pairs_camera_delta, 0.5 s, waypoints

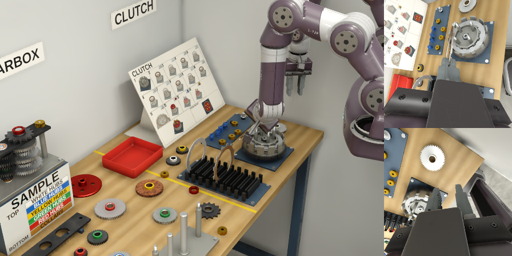R 368 -132 1924, 0 87 50, 99 -7 11, 30. L 203 -18 1692, -5 18 98, 71 70 -9, 3. Base. Camera 1019, 0 -87 -50

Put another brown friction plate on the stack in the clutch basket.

R: rotation rx=+0.1 ry=+0.0 rz=+0.0 | L: position x=+52 y=+6 z=+50 rotation rx=+12.7 ry=-18.5 rz=+26.8 grip=-2 | base forward=+0 left=+0 turn_left=+0.0
